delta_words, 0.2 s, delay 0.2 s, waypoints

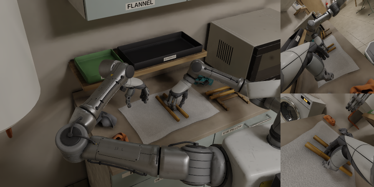R 190 977 1169, -5 100 -2, -86 -5 -51, 24, tips 15 31 134, 25 71 135, 7 71 135, -12 72 131. L -20 813 1003, 0 100 0, -85 0 -53, 60, tips 12 -13 134, 25 -89 135, 6 -89 135, -11 -89 131. Base. Camera 996, 0 61 80, 100 1 0

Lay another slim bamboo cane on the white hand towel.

R right 0 open 2t500501500i500499500m499500500r500496500 L right 0 close 1t500500500i500500500m500500500r500500500
